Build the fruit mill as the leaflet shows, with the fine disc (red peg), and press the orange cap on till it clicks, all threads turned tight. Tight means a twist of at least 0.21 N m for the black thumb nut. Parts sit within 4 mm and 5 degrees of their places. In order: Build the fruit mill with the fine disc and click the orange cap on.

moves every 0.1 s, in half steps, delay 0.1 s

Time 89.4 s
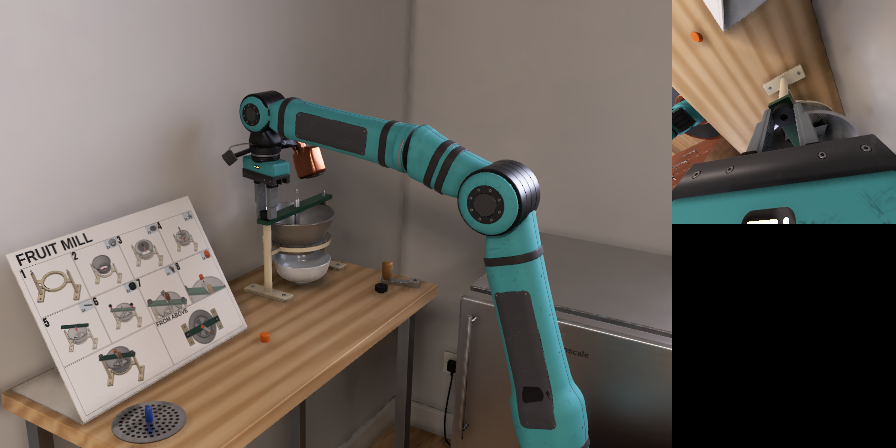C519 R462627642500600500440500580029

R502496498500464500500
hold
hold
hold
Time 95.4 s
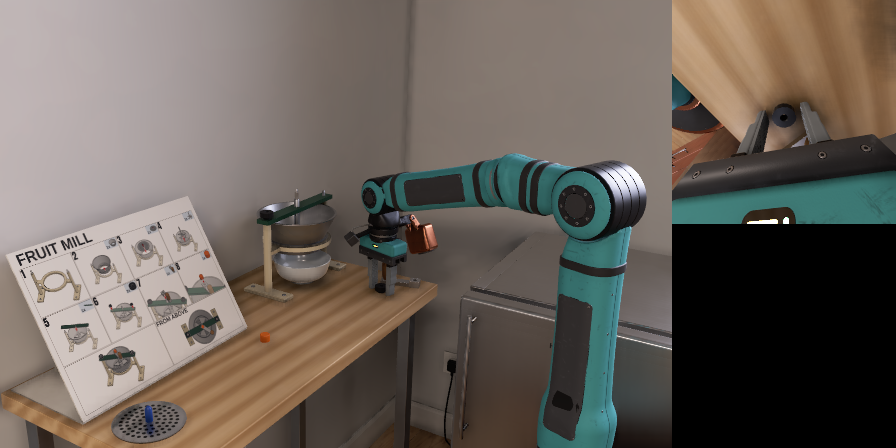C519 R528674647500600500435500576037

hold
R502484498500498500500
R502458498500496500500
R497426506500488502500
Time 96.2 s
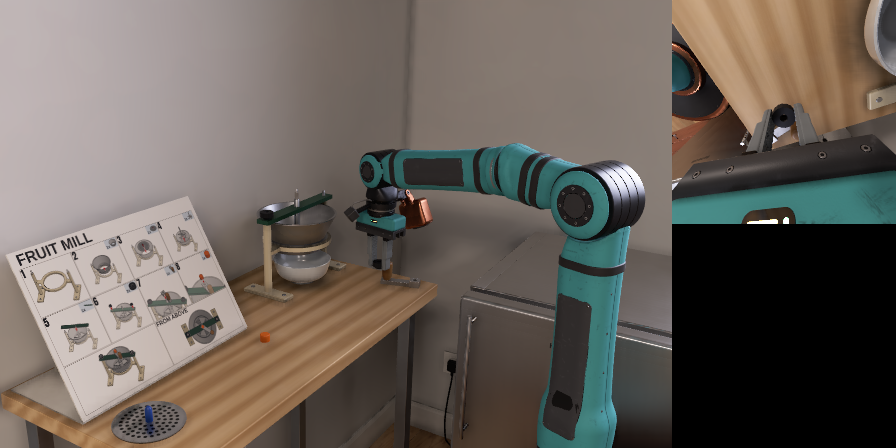C519 R526657650500600500424500565028

R458386567500454500500
R451394574500454500500
R446402581500454500500
R439412586500454500500
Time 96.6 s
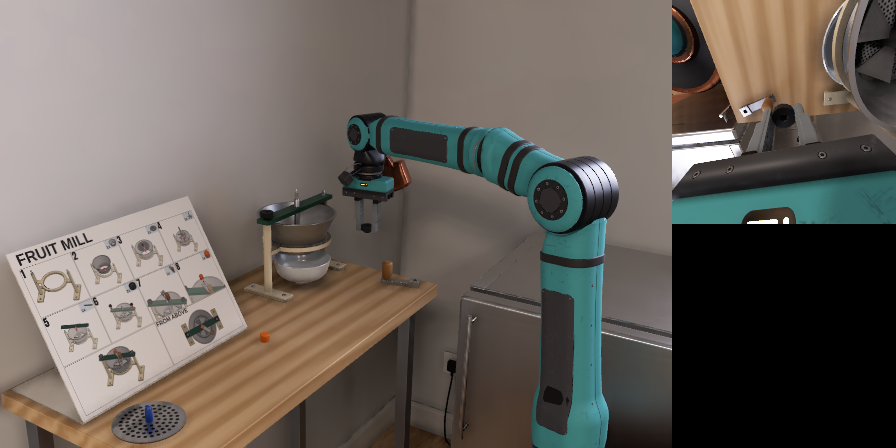C519 R518639661500600500410500543028

R433420589500454500500
R427428587502454502500
R425434584502452502500
R428444577500452502500
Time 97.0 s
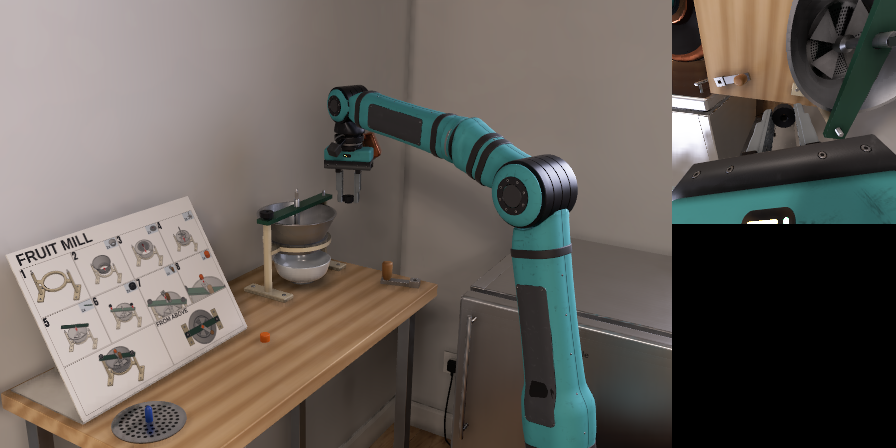C519 R507626676500600500402500518028

R436456570500452500500
R445472557500454500500
R460488541500456500500
R474502525500462500500
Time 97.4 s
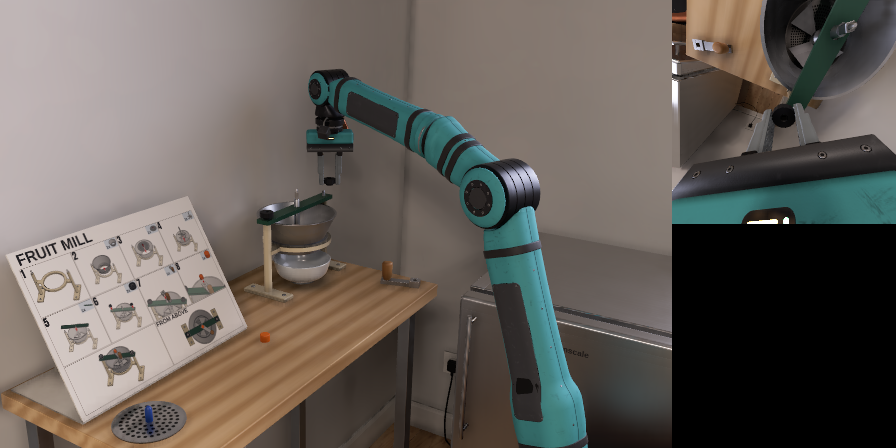C519 R496619687500600500400500491028

R488514510500472500500
R495516503
R500510500502494502500
hold
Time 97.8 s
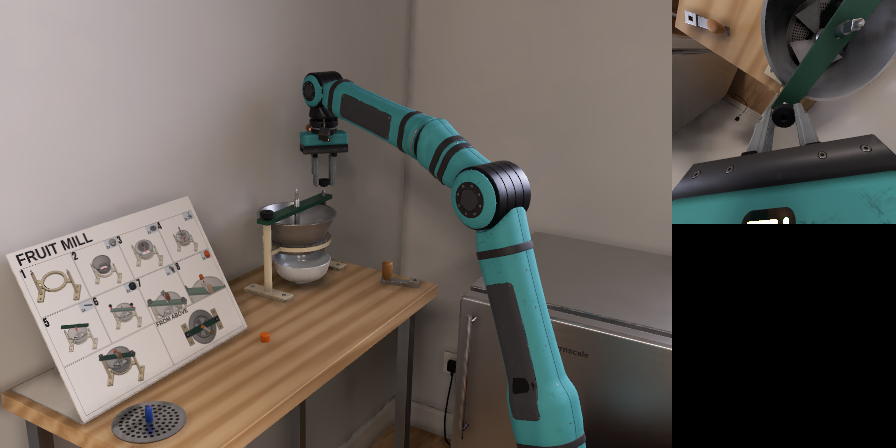C519 R494621690500600500403500475028

hold
R502498498500500500500
hold
hold
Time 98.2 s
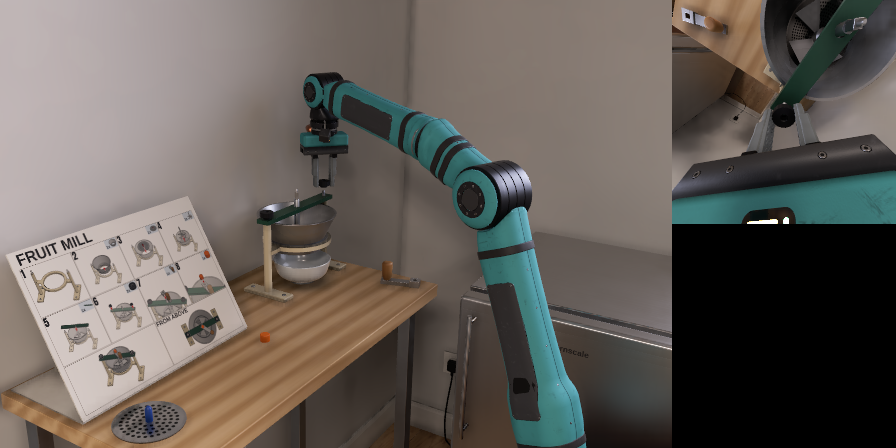C519 R494622690500600500403500475028

R503500496
R503502496
R503506496
R500510498
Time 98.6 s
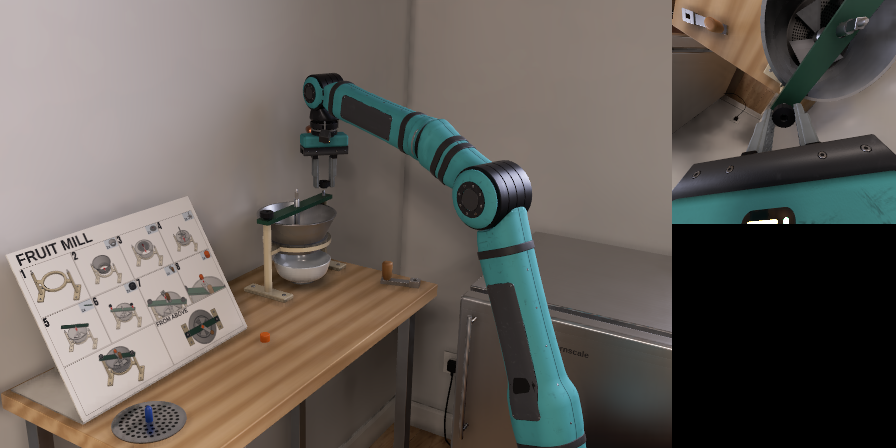C519 R494622690500600500403500475028

R500512498
R502512498
R502512498
R502510498
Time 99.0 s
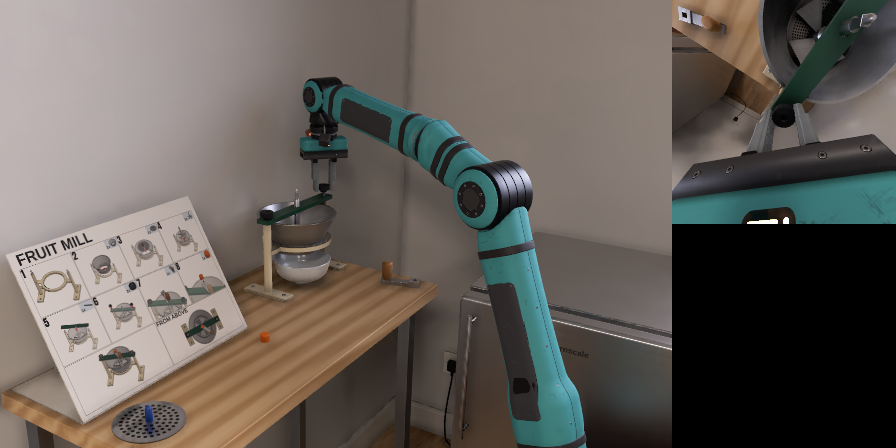C519 R493625690500600500403500475028

R502508498
hold
hold
R502498498
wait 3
R502496498
hold
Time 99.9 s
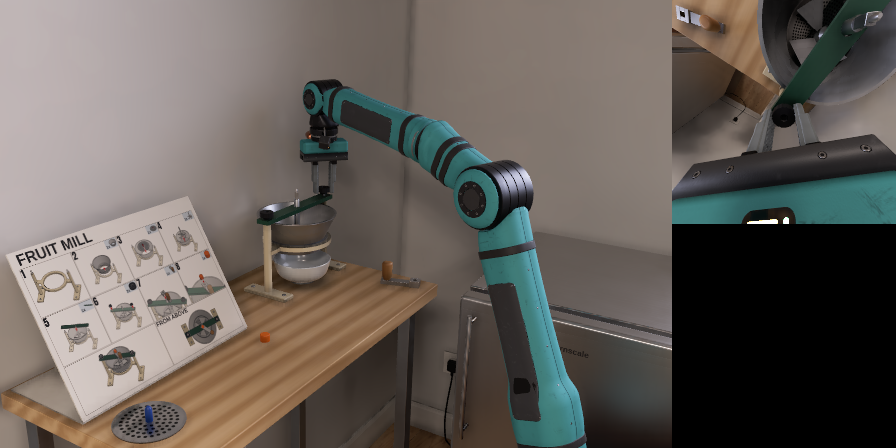C519 R493626690500600500403500475028

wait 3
R502498498500544500500
R502500498500590500500
R502500498500628500500
R502500498500640500500
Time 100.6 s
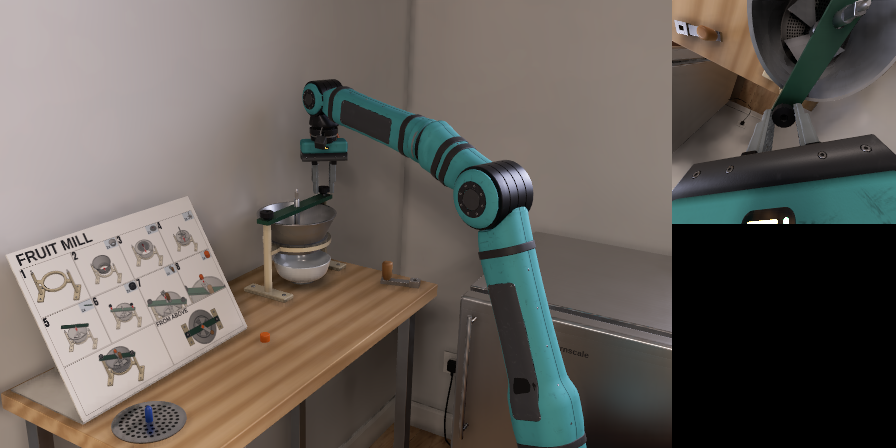C519 R493626690500600500400500494028

R502500498500644500500
R502500498500644500500
R502500498500644500500
R502500498500644500500
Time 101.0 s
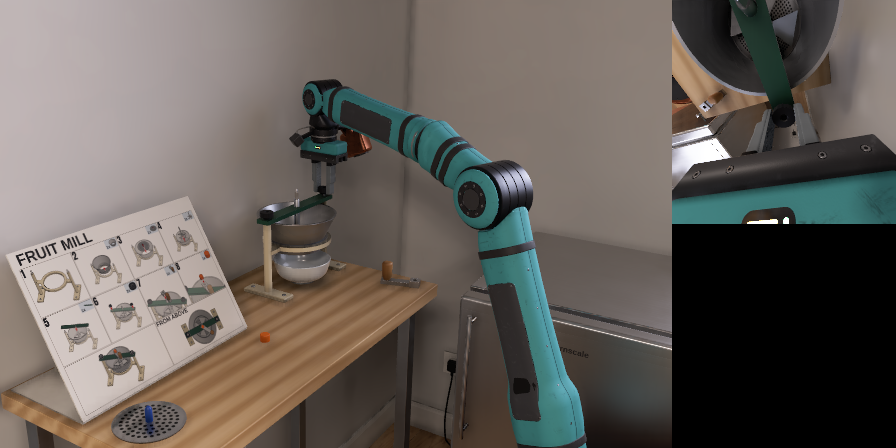C519 R493626690500600500427500568028

R502500498500644500500
R502500498500636500500
R502500498502598500500
R502500498502546500510
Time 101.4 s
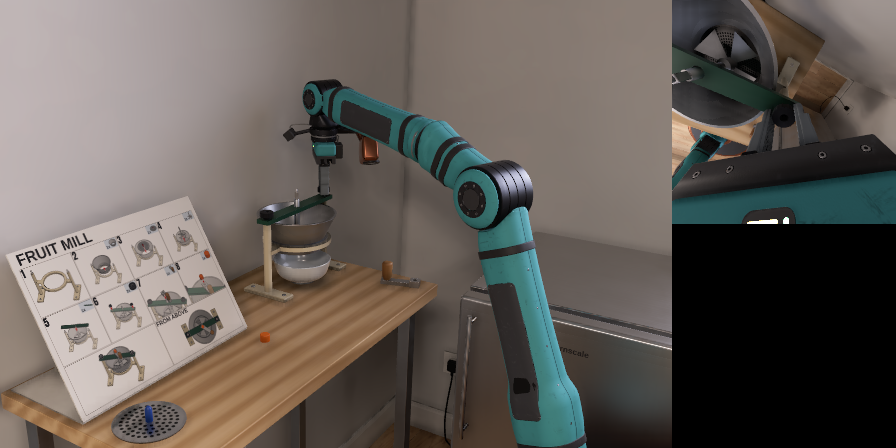C519 R493626690500600500499500600028

R502500498500474500507
R502500498500414500500
R503496496500376500500
R501496496502360500500
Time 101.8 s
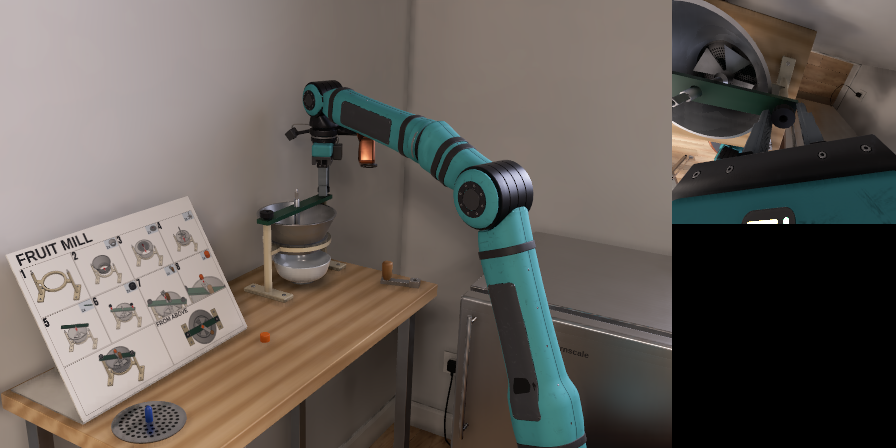C519 R494627690500600500502500600035

R501496496502358500500
R500496498500358500500
R502496498500358500500
R502498498500358500500
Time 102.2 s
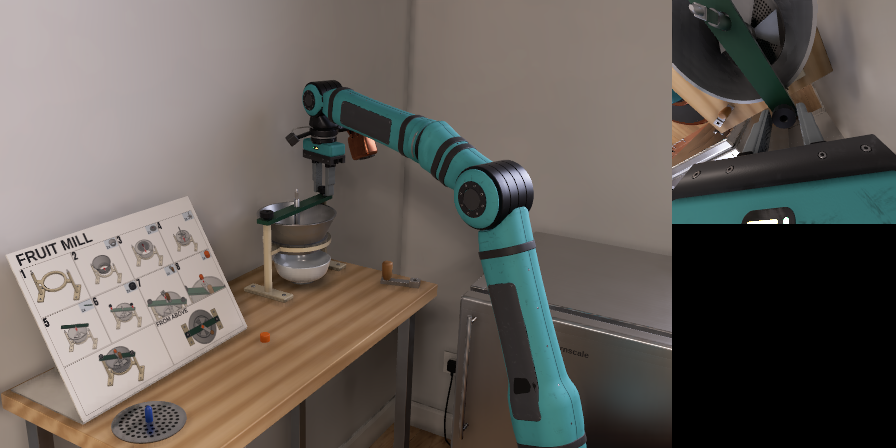C519 R493626690500600500430500571035

R503498496500356502500
R503496496500364500500
R502496498500402500500
R502496498502454500487
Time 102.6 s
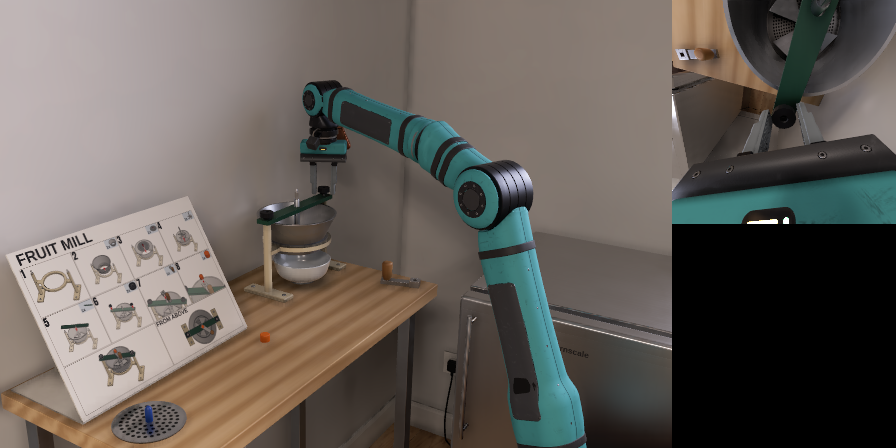C519 R494627690500600500400500497035

R502498498502528502500
R503496496502586502500
R503496496500626502500
R503496496500640500500
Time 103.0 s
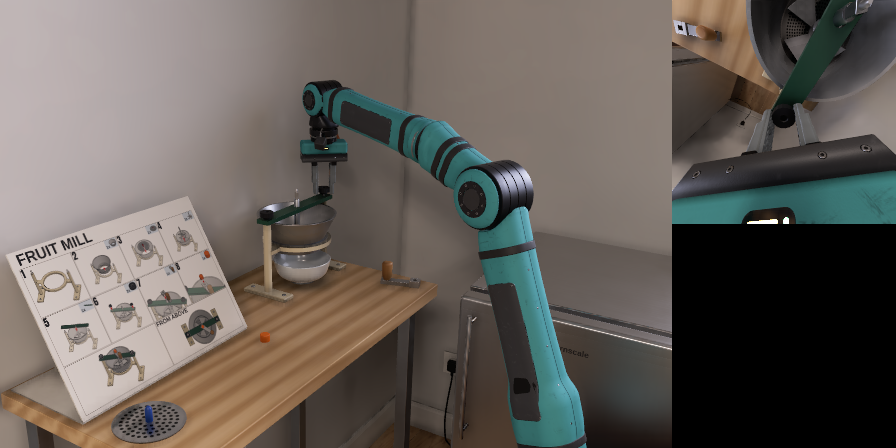C519 R493626690500600500400500494028

R503496496500644500490
R502496498500642500500
R502496498500642500500
R502496498500642500500
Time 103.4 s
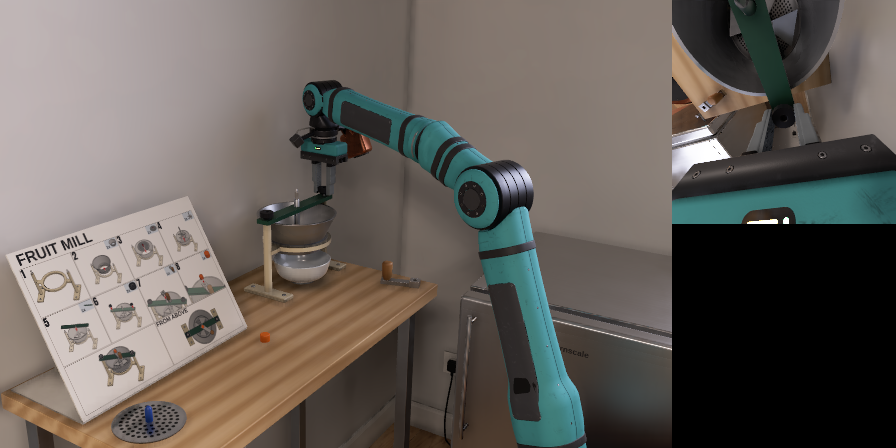C519 R494627690500600500427500568028

R500496498500644500500
R500496498500636500500
R500496498500598500500
R500496498502546500510
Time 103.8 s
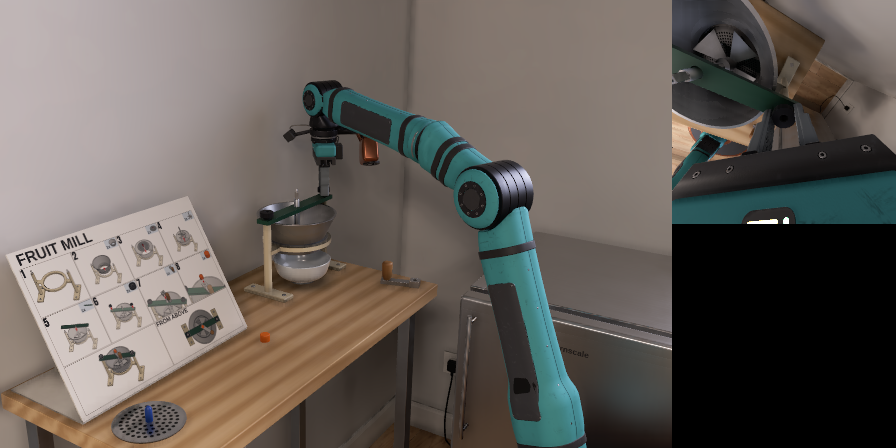C519 R494627690500600500499500600028

R502496498502472500507
R502496498500414500500
R503496496500374500500
R502498498500360500500
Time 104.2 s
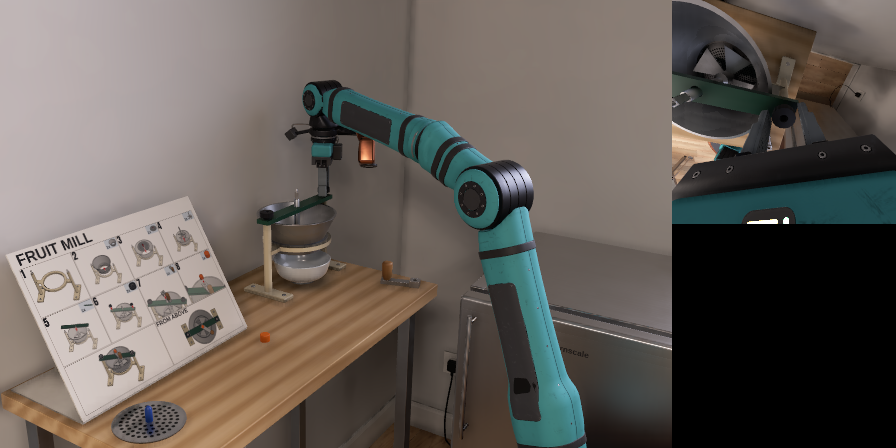C519 R494626690500600500502500600038

R501498496500358500500
R502498498500358500500
R502496498500358500500
R502496498500358500500
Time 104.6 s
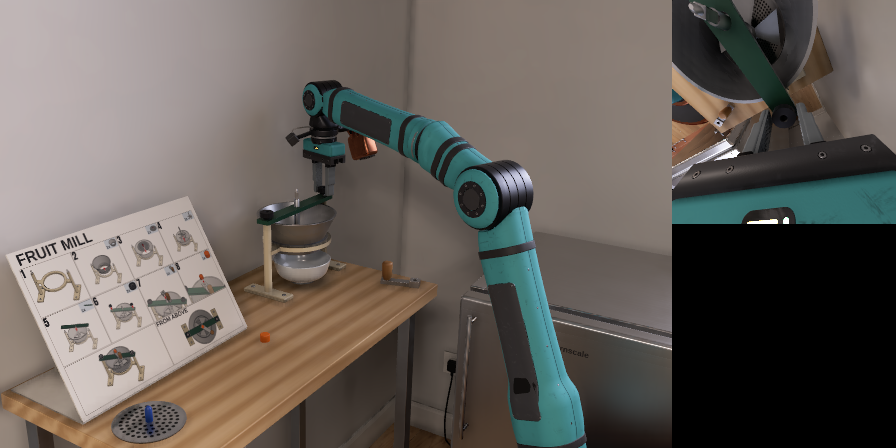C519 R494627690500600500430500571035

R503496496500358502500
R501496496500364502500
R502498498502402502500
R502496498502454500487
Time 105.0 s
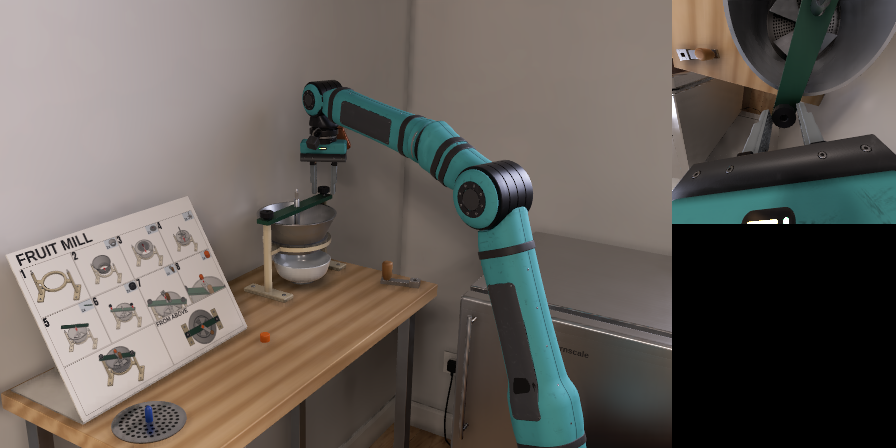C519 R494626690500600499400500498035

R502498498502528500500
R503496496500586500500
R503496496500626500500
R503496496500640500500
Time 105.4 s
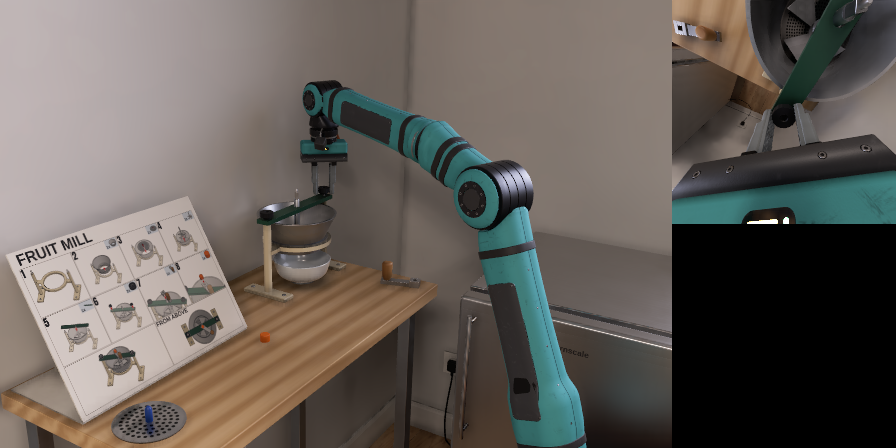C519 R493627690500600500400500494029

R503496496500644500490
R503496496500642500500
R503496496500642500500
R500496498500642500500
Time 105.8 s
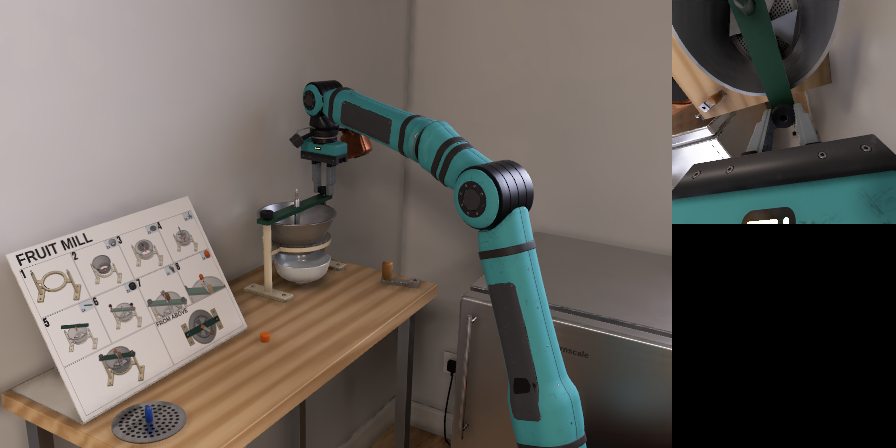C519 R494627690500600500427500568029

R500496498500642500500
R500496498500636500500
R500496498500598500500
hold
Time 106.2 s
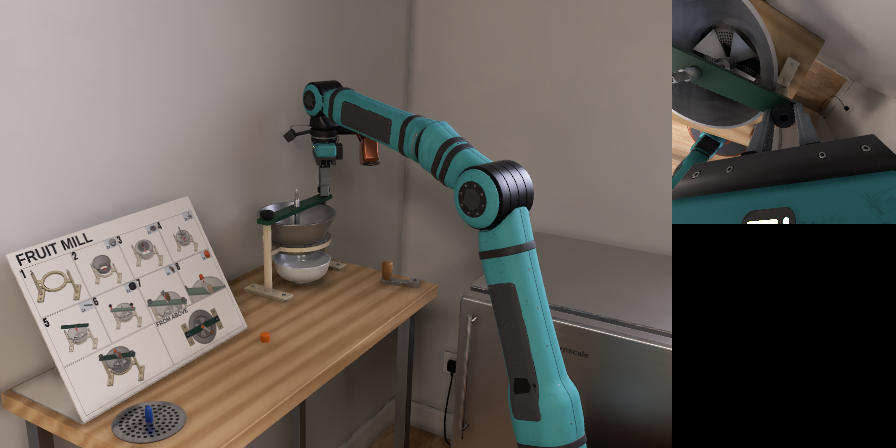C519 R494627690500600500499500600029

R500496498500518500500
hold
hold
hold
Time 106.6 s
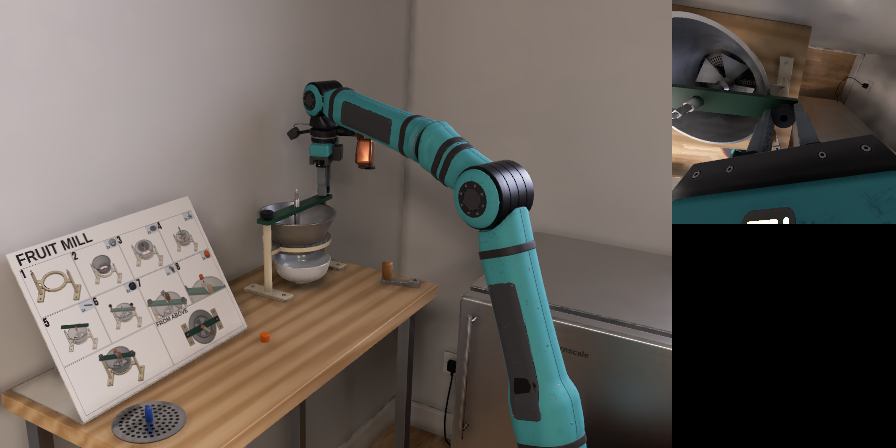C519 R494627690500600500523500597029

R500496498500454500510
R500496498500408500507
R502496498500370500500
R502496498502358500500
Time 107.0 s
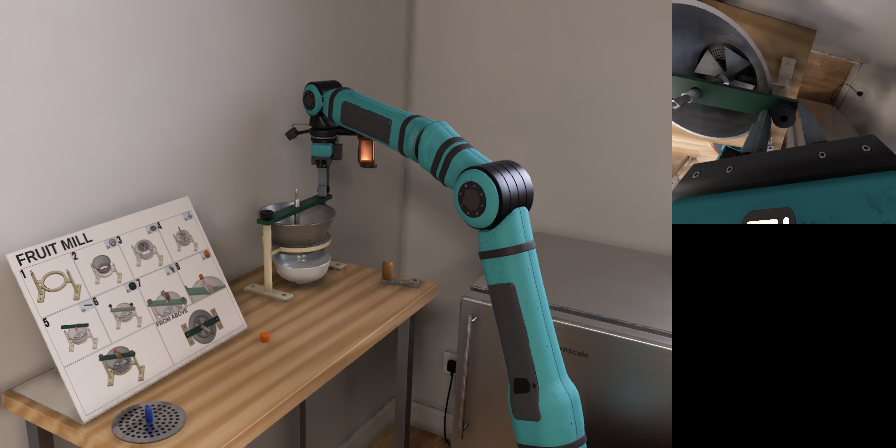C519 R493627690500600500503500600036

R502496498502356500500
R502496498502356500500
R503498496500358500500
R503498496500358500500
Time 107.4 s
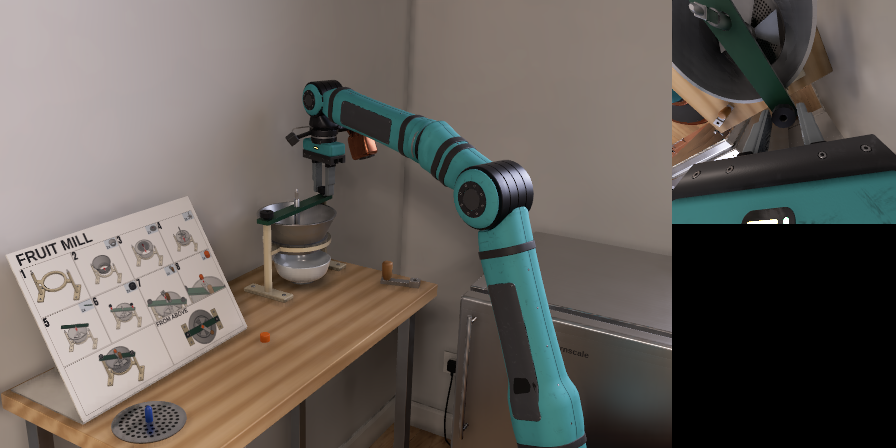C519 R493626690500600500429500571036

R503496496500358500500
R502496498500364500500
R502496498500402500500
R502498498500454502487
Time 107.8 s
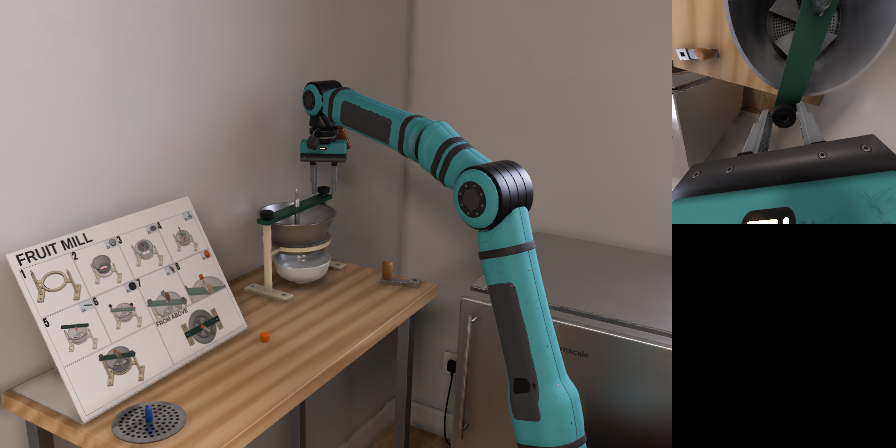C519 R494626690500600500400500497036

R503498496500528502500
R503496496502588502500
R503496496502626500500
R503496496500642500500
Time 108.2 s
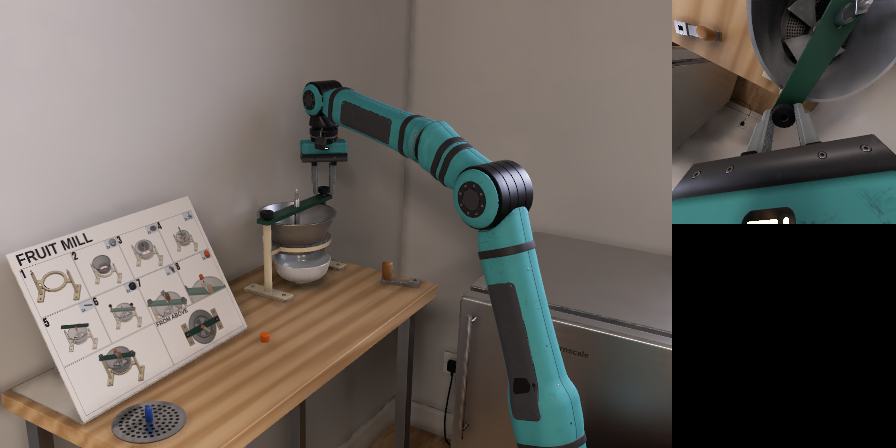C519 R493627690500600500400500493029

R503496496500644500490
R503496496500644500500
R503496496500642500500
R503496496500642500500
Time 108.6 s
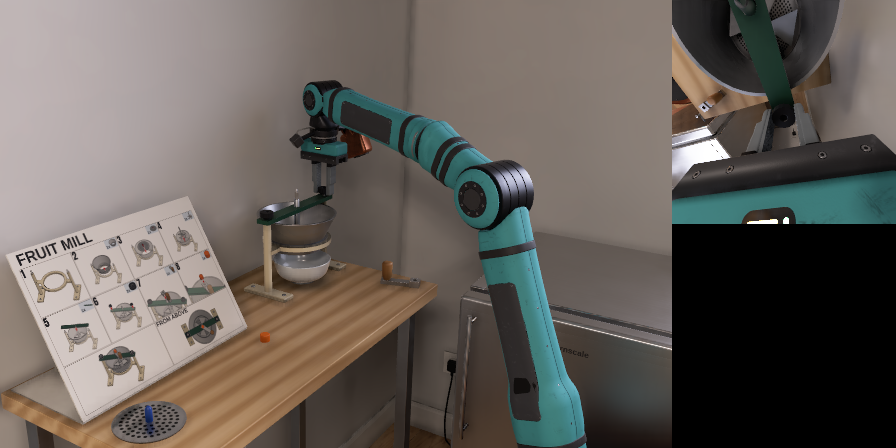C519 R494627690500600500427500568029

R503496496500642500500
R502496498500636500500
R502496498500598500500
R502496498500546500510
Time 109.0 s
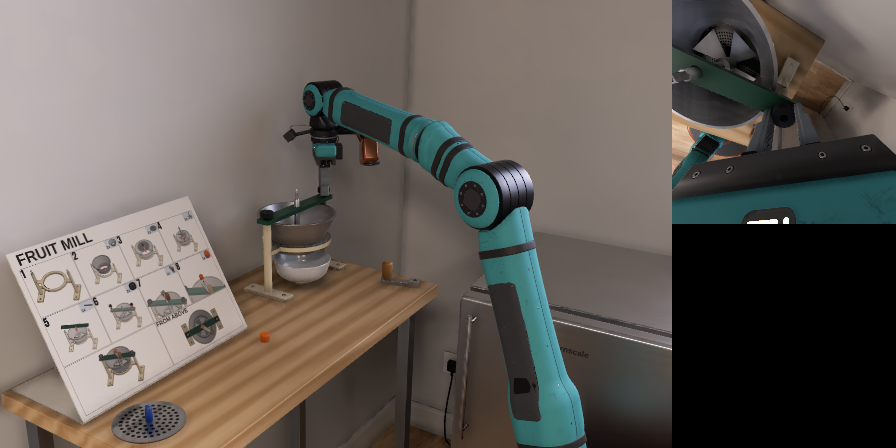C519 R494627690500600500499500600029

R502496498500472500507
R502496498500414500500
R500498498500376500500
R500498498500362500500
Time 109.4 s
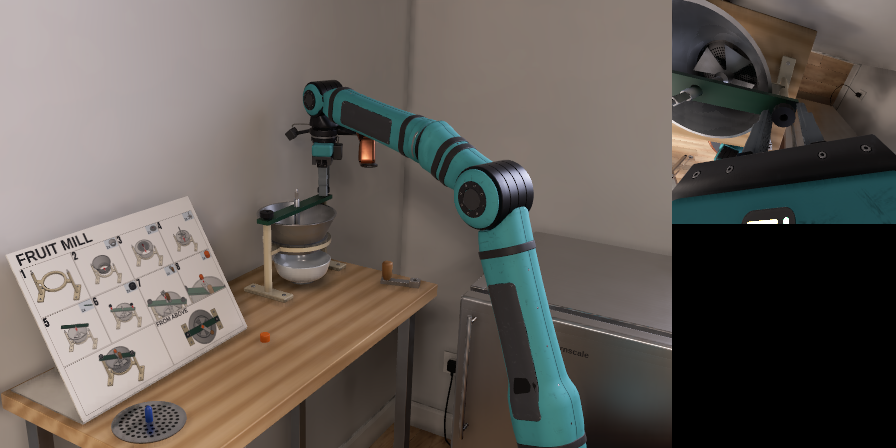C519 R494626690500600500502500600036

R501496496500358500500
R503496496502356500500
R503496496502356502500
R502498498500356502500
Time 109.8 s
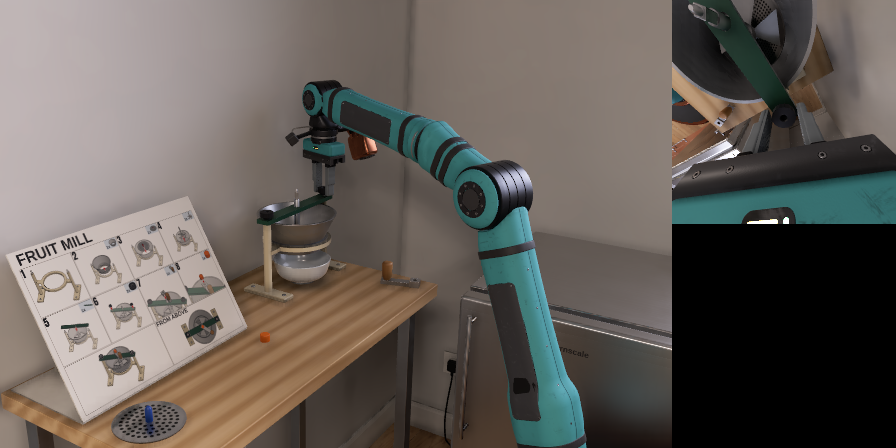C519 R494626690501600500430501571036

R502496498500358500500
R502498498500366500500
R503496496502404500500
R503496496502454500486
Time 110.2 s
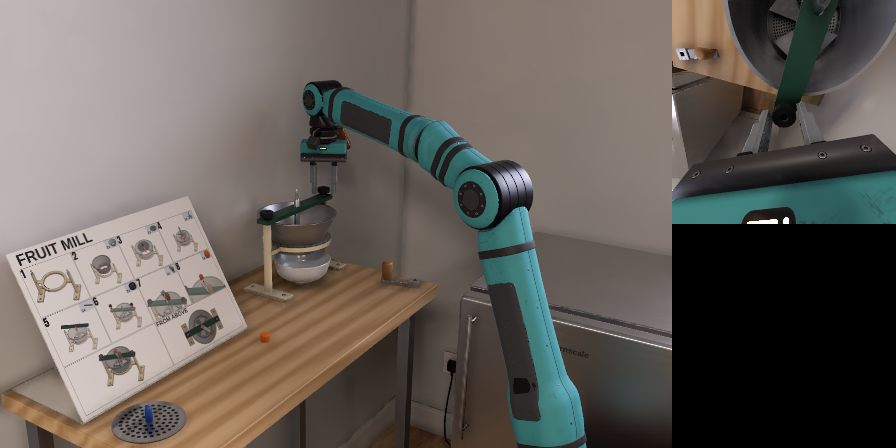C519 R494627690500600500400500498036

R502496498500528500500
R502496498500586502500
R502496498500626500500
R502496498500640500500
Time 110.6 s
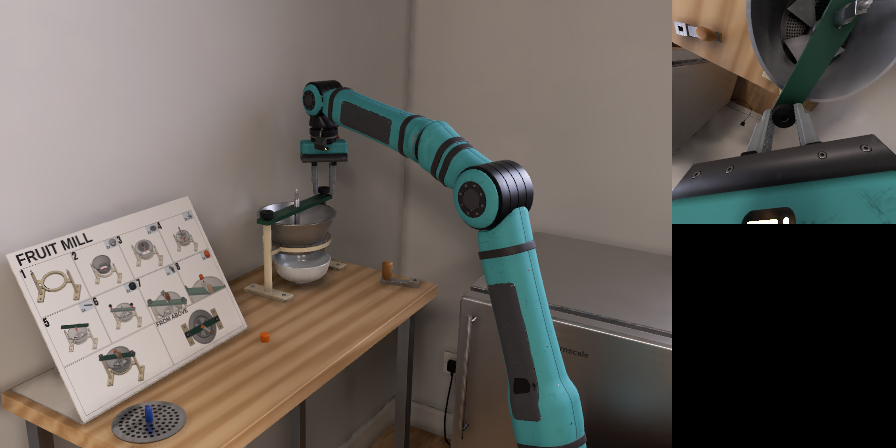C519 R493627690500600500400500494029

R502496498500644500490
R502496498500642500500
R502496498500642500500
R502496498500642500500
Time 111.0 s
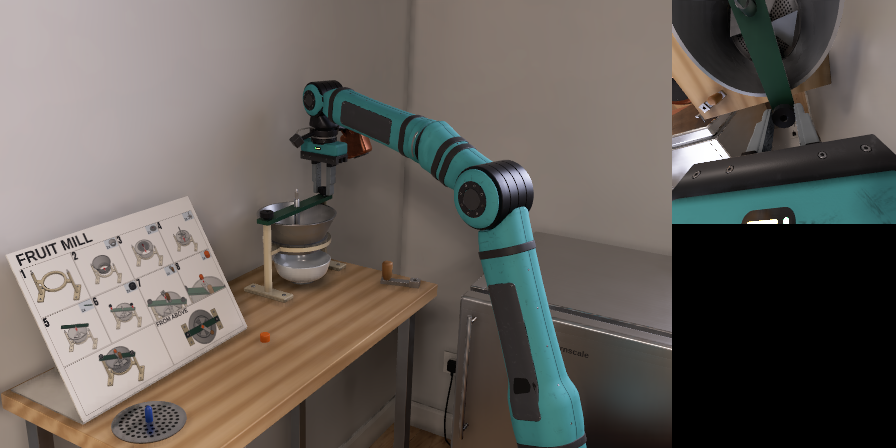C519 R493627690500600500427500568029

R502496498500644500500
R502496498500636500500
R502496498500598500500
R502496498500546500510
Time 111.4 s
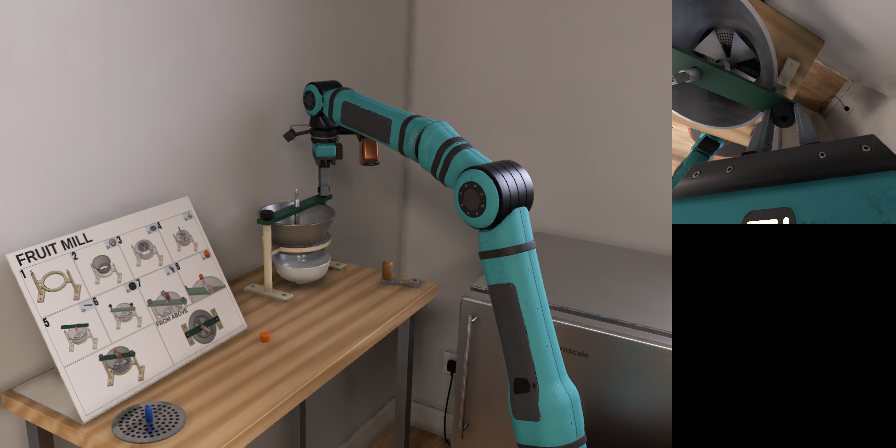C519 R493627690500600500499500600029

R502496498500472500507
R503496496500414500500
R503496496500374500500
R503496496500360500500
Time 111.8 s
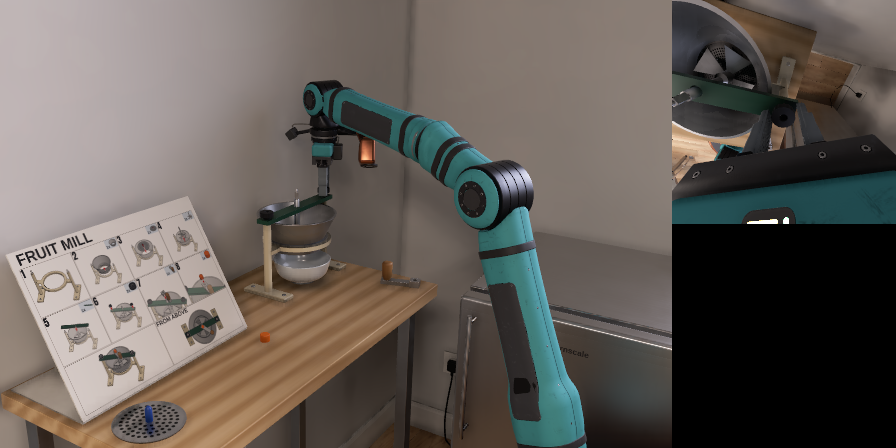C519 R494626690500600500502500600036

R502496498502358500500
R502498498502358500500
R500498498502358500500
R501498496500358500500
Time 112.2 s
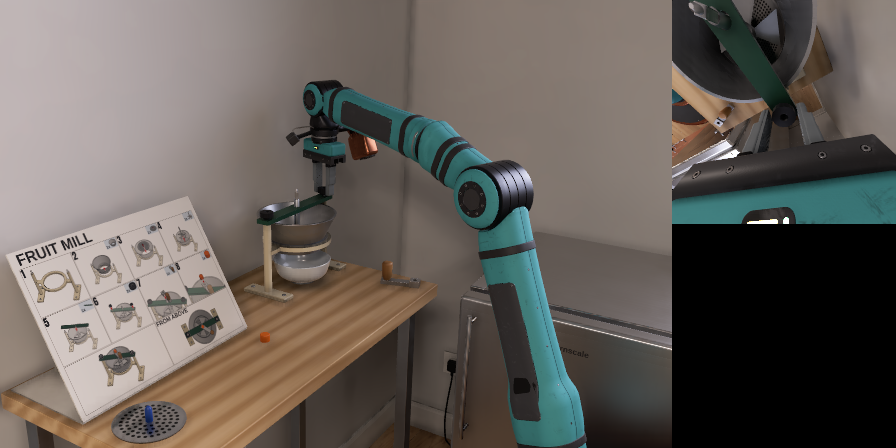C519 R494626690500600500430500571036

R501496496500356500500
R503496496500364500500
R502496498500402500500
R502496498500454502486
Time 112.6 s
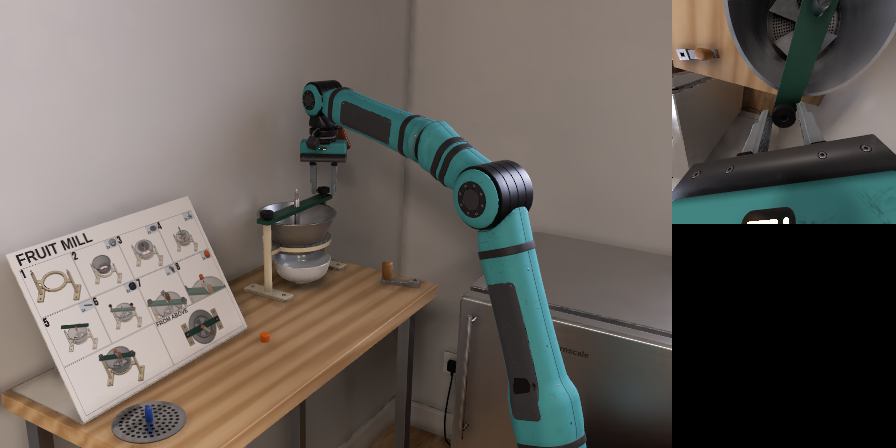C519 R493626690500600500400500497036

R502498498500528502500
R502498498502586502500
R502498498502626500500
R502498498500640500500
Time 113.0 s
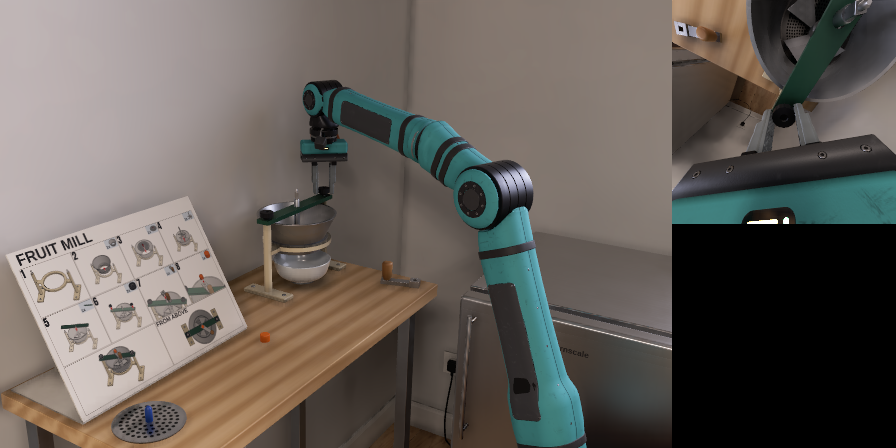C519 R493626690500600500400500494029

R502498498500644500490
R502498498500642500500
R502498498500642500500
R502496498500642500500
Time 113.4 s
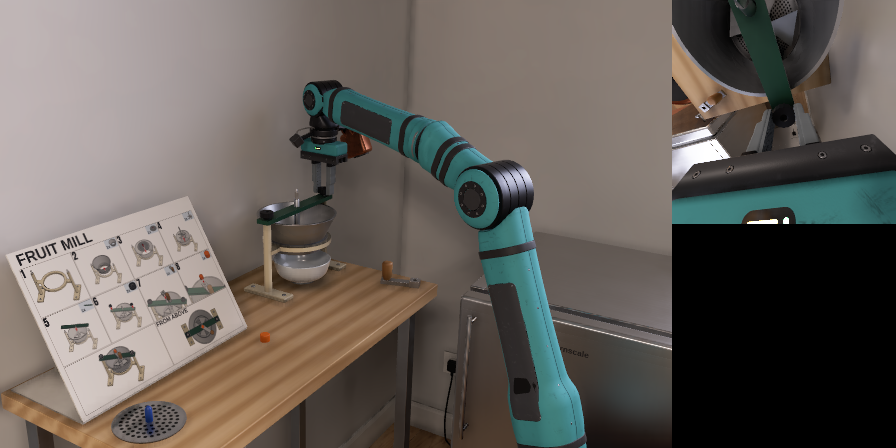C519 R493626690500600500427500568028

R502496498500644500500
R502496498500636500500
R502496498500598500500
hold
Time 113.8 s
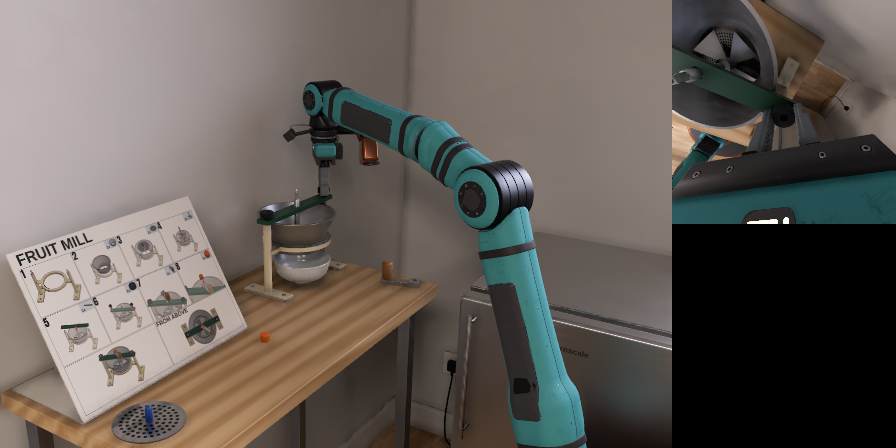C519 R493627690500600500499500600028

R502496498500518500500
hold
hold
hold
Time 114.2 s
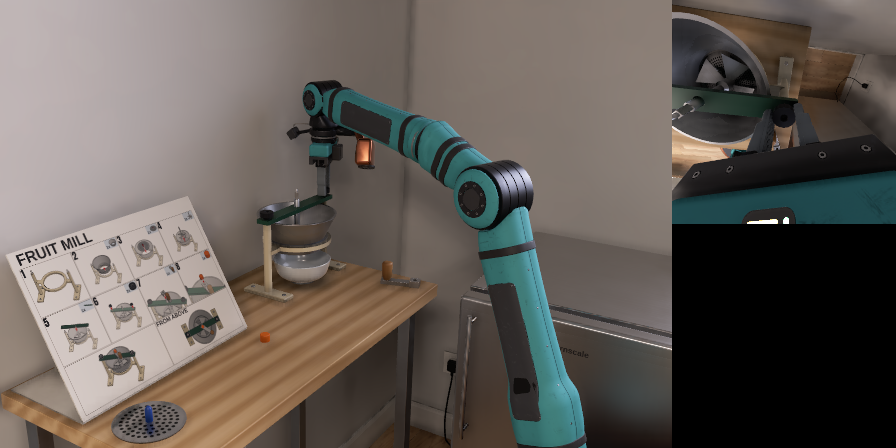C519 R493627690500600500523500597028

R502496498500454500510
R502496498500408500507
R502496498500370500500
R503498496500358500500
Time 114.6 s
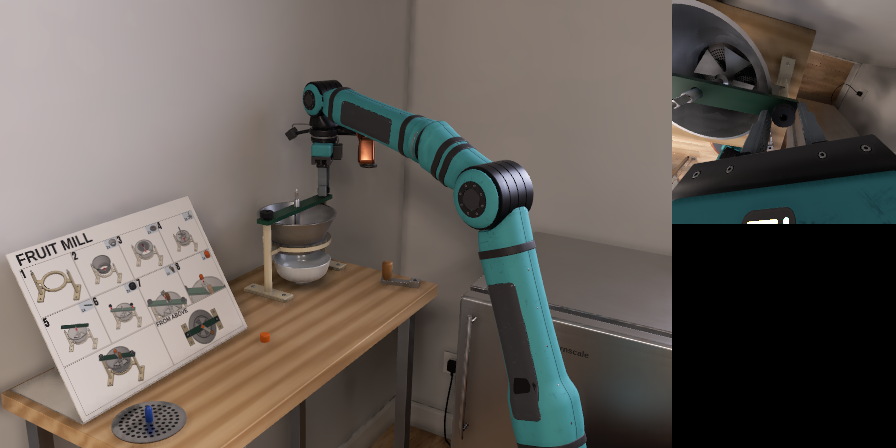C519 R494626690500600500503500600035

R503498496502356500500
R503498496502356500500
R503496496502358500500
R503496496500358500500
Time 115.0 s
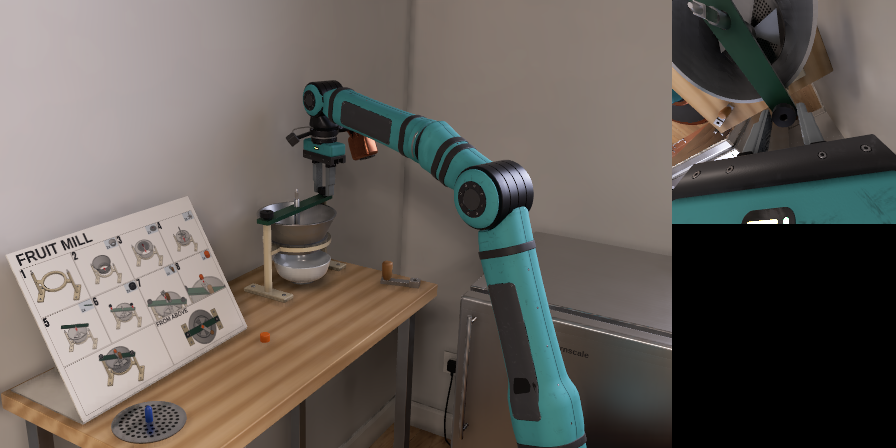C519 R494627690500600500429500571035

R502496498500358500500
R500496498500364500500
R500496498500402500500
R501496496500454500487
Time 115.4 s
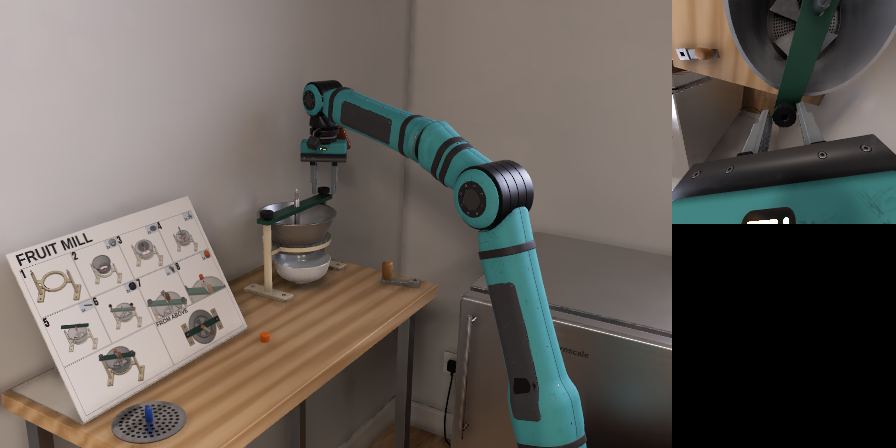C519 R494627690500600500400500498035

R503498496500528502500
R502498498500588502500
R502498498500626502500
R502498498500640500500
